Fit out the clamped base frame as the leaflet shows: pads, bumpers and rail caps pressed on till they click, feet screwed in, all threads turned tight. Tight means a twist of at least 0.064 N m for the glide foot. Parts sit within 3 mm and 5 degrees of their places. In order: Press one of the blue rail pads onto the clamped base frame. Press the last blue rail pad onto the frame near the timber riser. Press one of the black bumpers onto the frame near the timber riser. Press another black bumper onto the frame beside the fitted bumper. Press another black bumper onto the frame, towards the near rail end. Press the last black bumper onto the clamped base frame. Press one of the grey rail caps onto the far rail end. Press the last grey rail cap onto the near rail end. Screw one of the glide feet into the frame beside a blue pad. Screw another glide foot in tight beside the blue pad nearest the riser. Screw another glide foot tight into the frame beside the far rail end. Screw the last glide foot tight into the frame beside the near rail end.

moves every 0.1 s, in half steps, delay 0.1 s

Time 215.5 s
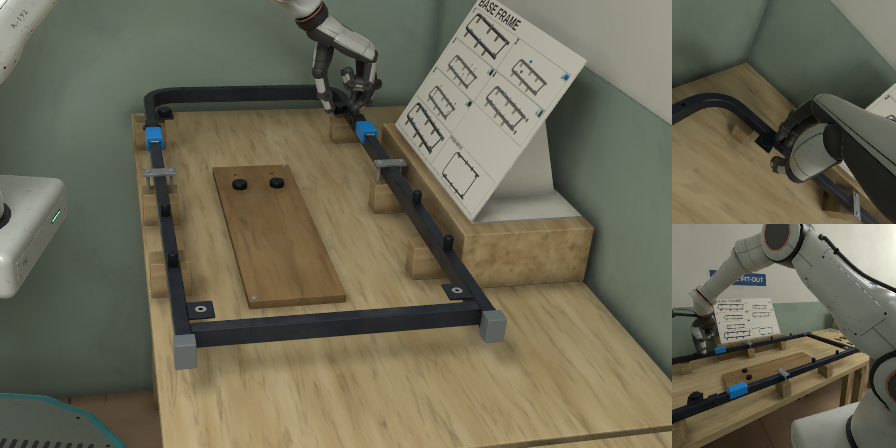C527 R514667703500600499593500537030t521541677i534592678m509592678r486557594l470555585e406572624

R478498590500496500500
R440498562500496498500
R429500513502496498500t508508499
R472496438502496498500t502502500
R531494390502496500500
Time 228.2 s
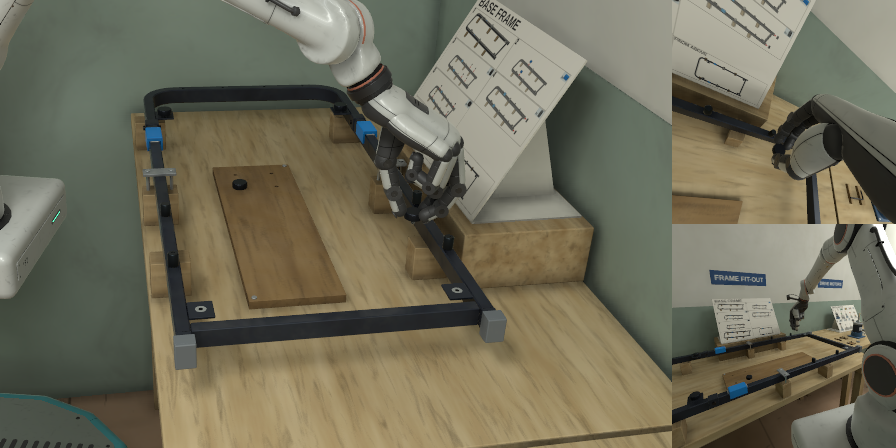C527 R538654559498600499600502497017t521547677i534585678m509585677r485561580l469559572e407562575

R549502415
R543510423
R536518434
R523526458
R509526483
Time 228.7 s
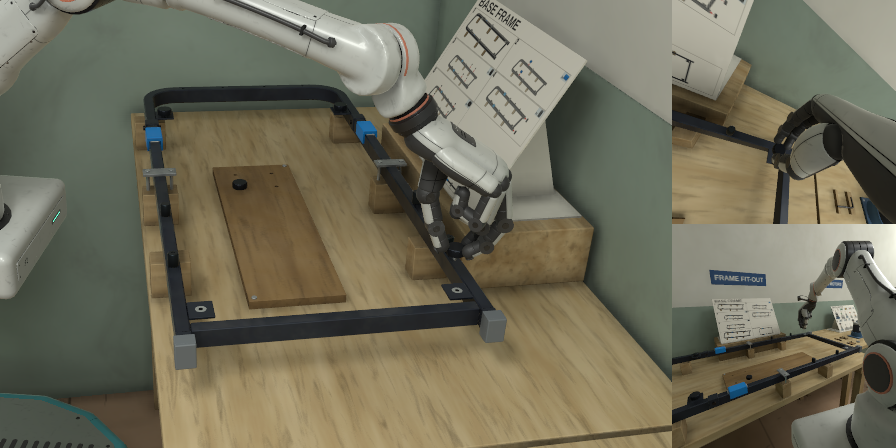C527 R550656537498600499600502497017t521547677i534585678m509585677r485561580l469559572e420576565

R502516496
hold
R498500502
R498500502500500498500
hold
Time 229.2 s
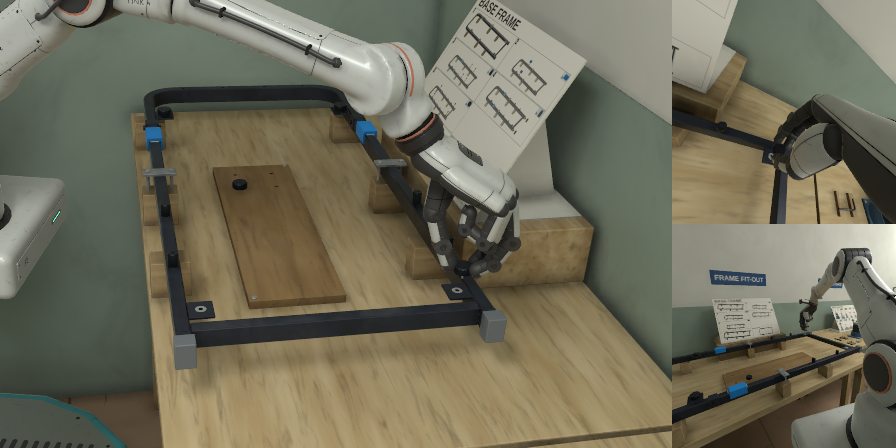C527 R552661534499600499600501496017t521547677i534585678m509585677r485561580l469559572e422578563

hold
hold
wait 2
R498498504
hold
hold
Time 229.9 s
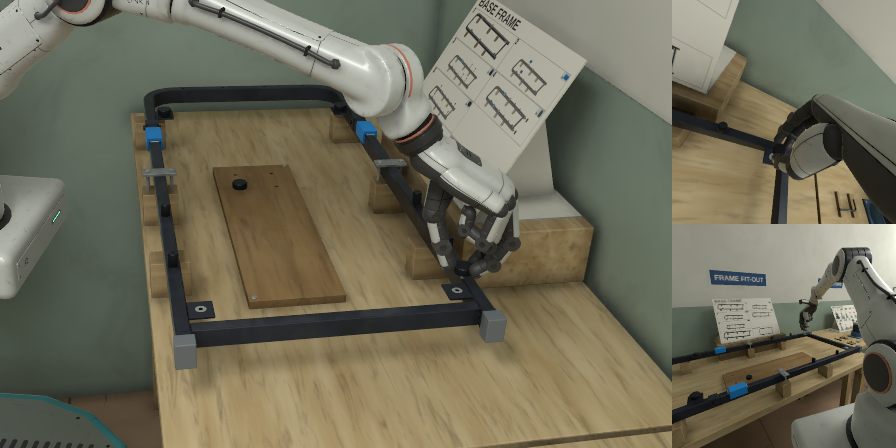C527 R552661535500600499600500496017t521547677i534585678m509585677r485561580l469559572e422578563

hold
R494506496
R490514495
R490516497
R494514500
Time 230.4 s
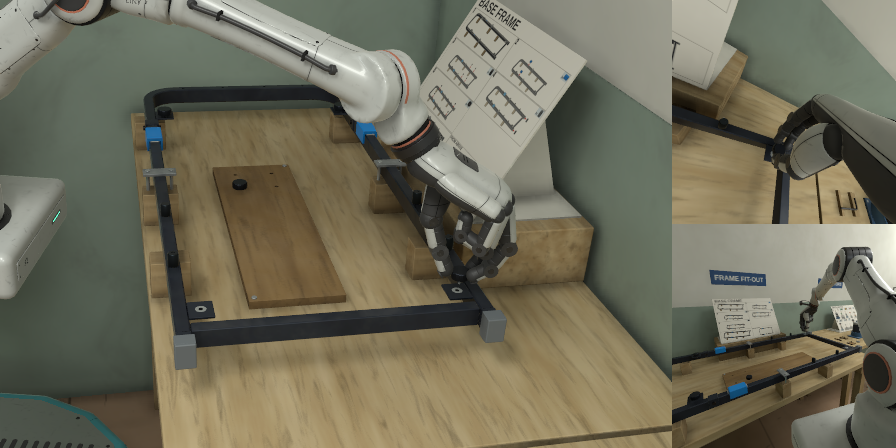C527 R551663534500600499600500496017t521547677i534585678m509585677r485561580l469559572e421578563

R496512500
R498510500
R498506500
hold
hold
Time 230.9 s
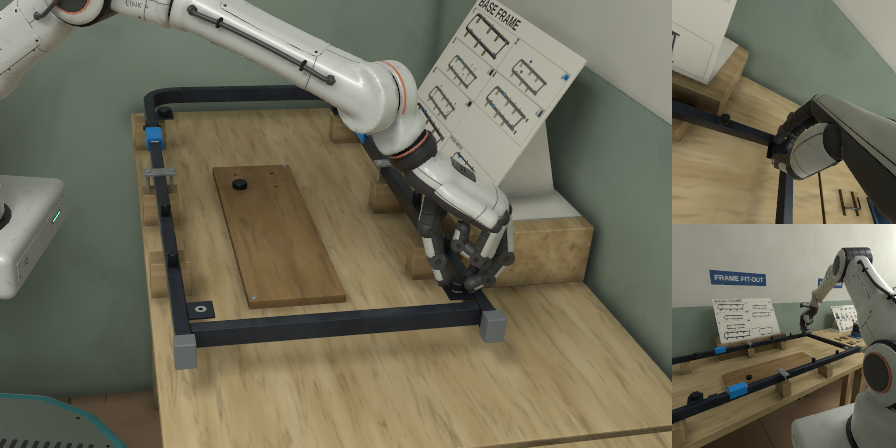C527 R551666534500600499600500496016t521547676i534585678m509585678r485561580l469559572e421578563

hold
R498498502500520500500t502513496m499493498
R498500500500540500500t502516495i499493498m499492497
R498500502498546500500
R498502502498548500500
R498502502498546500500i498493498
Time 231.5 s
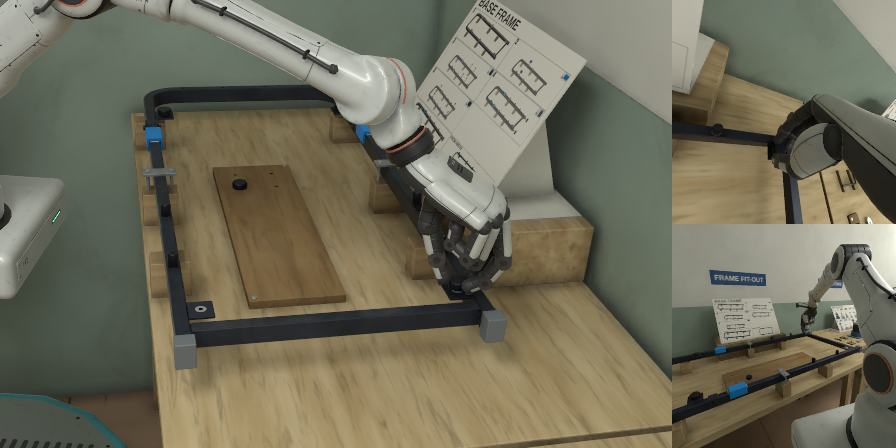C527 R551666534499600499596500473016t522548676i534585678m508585678r485561580l469559572e421576566

R498502500498528500500
hold
hold
hold
R498494500
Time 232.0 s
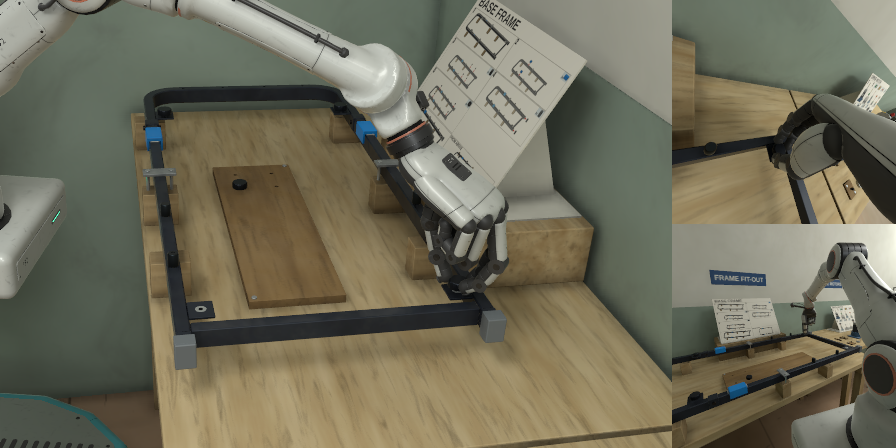C527 R551666534500600499588500453016t522548676i534585678m508585678r485561580l469559572e421576569

R498488500
R498488500
hold
hold
R496498500t500507498i499496499m500496498
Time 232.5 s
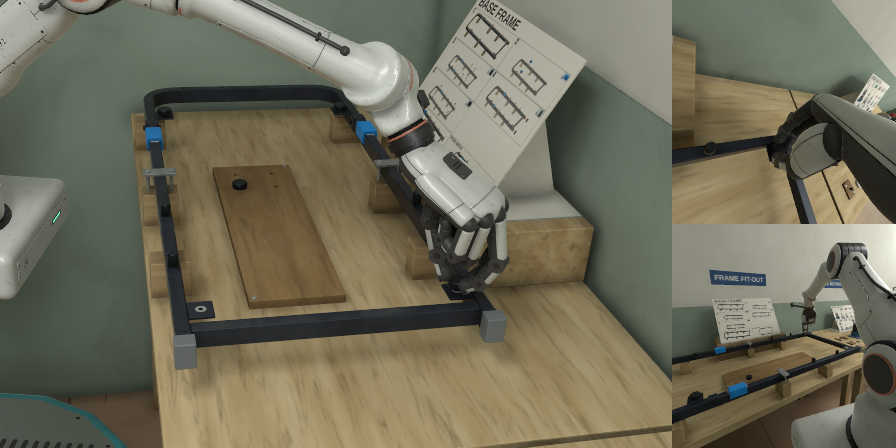C527 R550666534499600499588500453015t522548676i534585678m508585678r485561580l469559572e421575569

R496504500t500499500i500499500m500501500
R496506500i500501500
R490506497t500498500i500502500m500502500
R465506478500498500500t500497500i500502500m500502500
R447504459t500497500i500502499m500503500
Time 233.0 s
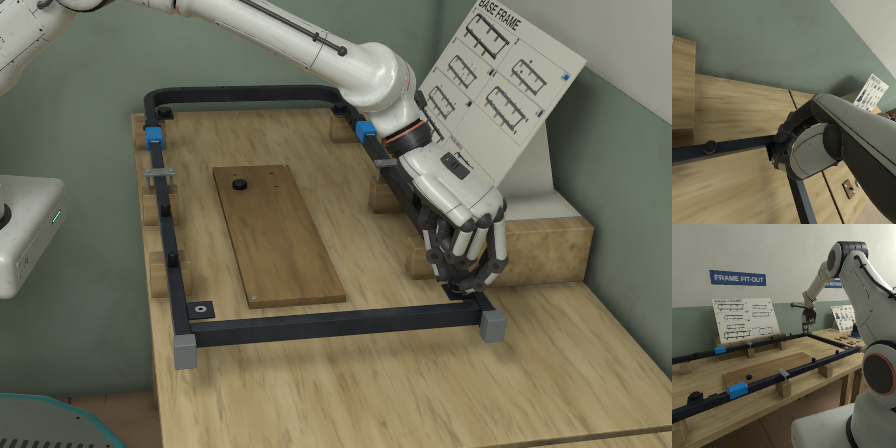C527 R549666533500600498588499453020t522547676i535590679m508587678r485561580l469559572e421575569

R485506459500496502500t500496500i498499498m500505500r500500504l501498504
R543506485t500496501i498496498r500498505l500498504
R566502534500496502500r500497510l501498508
R549502577500496500500l501498506
R502498586500496498500m501500500r500501505l500500504
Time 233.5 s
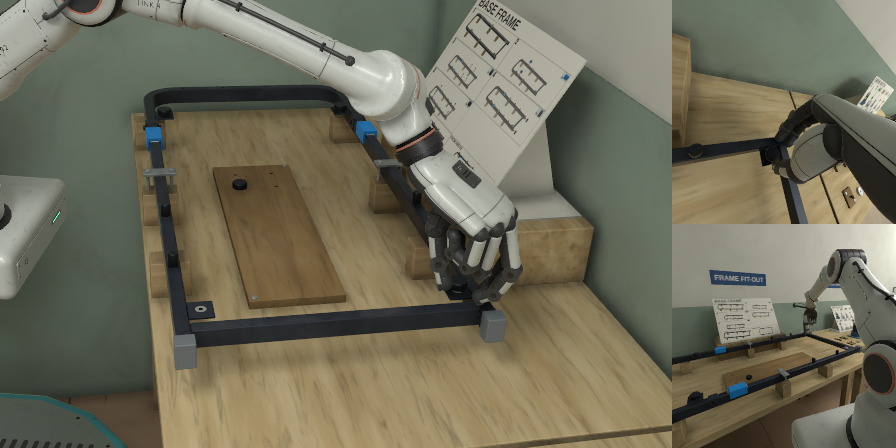C527 R554666532499600499590501457037t514534677i534592678m508592678r486558588l469556579e423579567

R460502557500496498500t507509499r500500503l500500502
R434498472500496500500t501502499r500500503l501500502
R441496402500496500500l501500502
R486502403502498502500m497488496r500499502l501500502
R537506458502498504500i498490499
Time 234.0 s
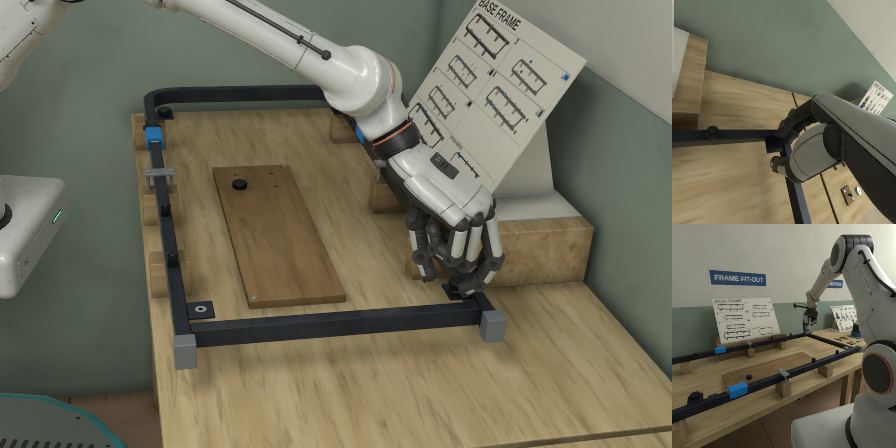C527 R546666529500600498592499461034t522541676i535599679m509594679r486558593l469556583e417572569

R562504536500496502500m500499500
R541502582498496500500i500499500
R496498586500496498500
R457502553500496498500t507508500i500501500
R438498466t501502500
